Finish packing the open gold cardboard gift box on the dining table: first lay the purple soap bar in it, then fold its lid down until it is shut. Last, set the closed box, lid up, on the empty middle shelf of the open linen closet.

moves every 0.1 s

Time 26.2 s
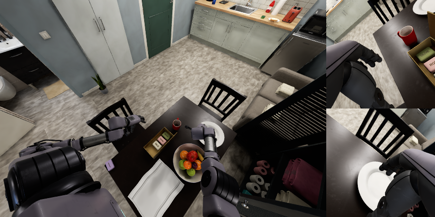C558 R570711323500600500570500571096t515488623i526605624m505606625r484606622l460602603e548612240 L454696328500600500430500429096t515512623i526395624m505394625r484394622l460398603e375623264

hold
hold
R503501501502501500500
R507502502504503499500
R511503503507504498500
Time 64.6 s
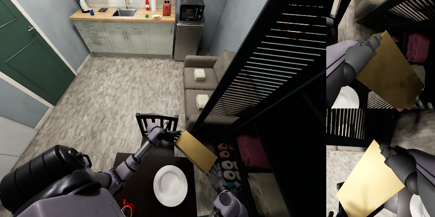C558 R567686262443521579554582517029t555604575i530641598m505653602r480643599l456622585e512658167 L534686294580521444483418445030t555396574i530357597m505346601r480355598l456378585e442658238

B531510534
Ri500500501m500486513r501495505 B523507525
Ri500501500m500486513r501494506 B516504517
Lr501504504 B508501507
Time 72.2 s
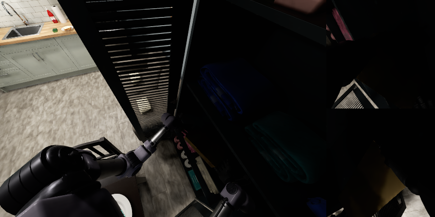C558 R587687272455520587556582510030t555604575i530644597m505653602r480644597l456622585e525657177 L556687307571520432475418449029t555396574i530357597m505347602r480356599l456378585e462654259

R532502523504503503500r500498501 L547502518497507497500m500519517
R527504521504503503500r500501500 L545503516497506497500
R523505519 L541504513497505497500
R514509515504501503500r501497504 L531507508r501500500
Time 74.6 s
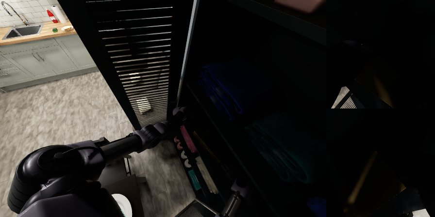C558 R604698275459517590555583509024t555604575i530643597m505642613r480644598l456622585e542654182 L573698322566517427469417453024t555396574i530357597m505357612r480355597l456378585e486633288

R502494490m500500501 L490493506m500501501
R497492489m500507494 L487490500m500496497
R488490486500500500500m500509492 L478488491m500493493
R480487483m500507493 L471485485m500492492
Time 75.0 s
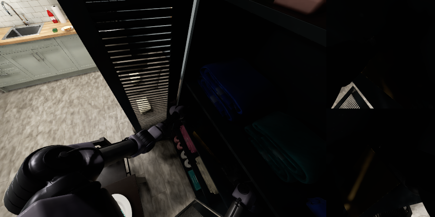C558 R601694269459516590555583510027t555604575i530643597m505649607r480644598l456622585e541655176 L566693321566517426469417454026t555396574i530357597m505353608r480355597l456378585e479640283

R471487479m500506493 L462486477m500493493
R465487476 L457487471m500495495
R461490475500499500500 L455490467499499499500
R458491475500498500500 L454491465499497499500
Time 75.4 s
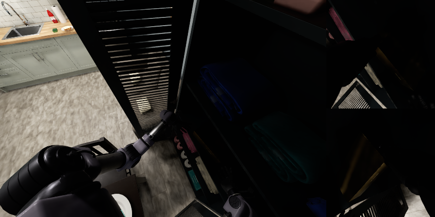C558 R586689259459517589555583509030t555604575i530643597m505653602r480644598l456622585e527658164 L548688309567517427470417453029t555396574i530357597m505346602r480355597l456378585e460653268

R457492478501496501500 L455493464499496500500
R457492481501494501500 L456493463500494500500
R458493487501491500500 L460494463500492499500
R461495492500488500500 L464495463499490499500
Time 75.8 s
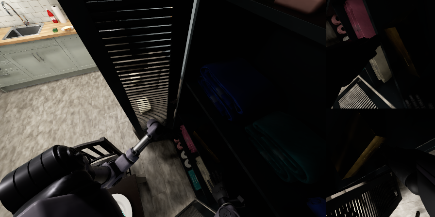C558 R567686252450517585553583515030t555604575i530643597m505653602r480644598l456622585e512657156 L530685293574517435475417450029t555396574i530357597m505346602r480355597l456378585e439658248

R469495497500488500500 L472496469499491499500
R479497499501491500500 L482498479499493499500
R490498501501495500500 L492499490
L497500496500499500500
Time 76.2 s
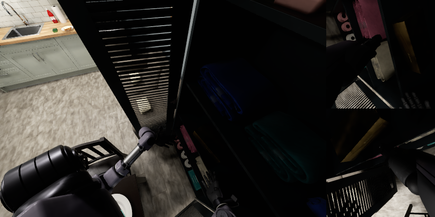C558 R559684251441516579551583521030t555604575i530643597m505653602r480644598l456622585e508656156 L523685286580516442479417449029t555396574i530357597m505346602r480355597l456378585e430656234

R500500501500499500500
hold
L500500500
hold
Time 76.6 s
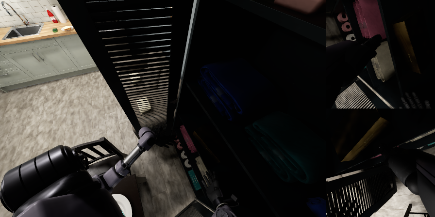C558 R558684251440516579551583522030t555604575i530643597m505653602r480644598l456622585e508656157 L523685286580516442480417449029t555396574i530357597m505346602r480355597l456378585e430656233

hold
hold
hold
hold
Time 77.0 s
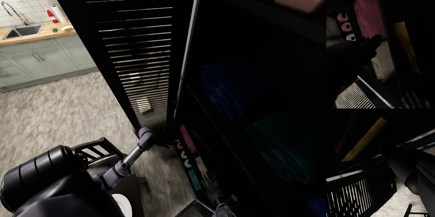C558 R559684251440516579551583522030t555604575i530643597m505653602r480644598l456622585e508656157 L523685286580516442479417449029t555396574i530357597m505346602r480355597l456378585e430656233

hold
hold
hold
hold
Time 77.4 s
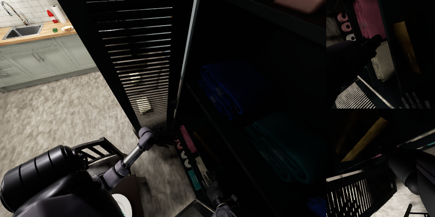C558 R559684251440516579551583522030t555604575i530643597m505653602r480644598l456622585e508656157 L523685286580516442479417449029t555396574i530357597m505346602r480355597l456378585e430656233

done
